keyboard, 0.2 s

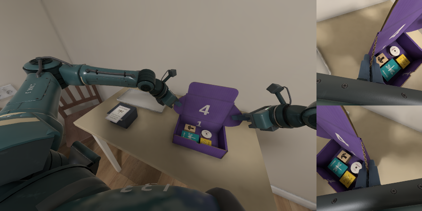R 324 315 307, -29 70 65, 92 0 40, 2. L 97 314 395, 66 70 26, 37 0 -93, 2. Base. Camera 469, 0 64 77, 100 0 0

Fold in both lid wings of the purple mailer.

R> a5 s2 e8 x2 L> d2 s4 q8 x2
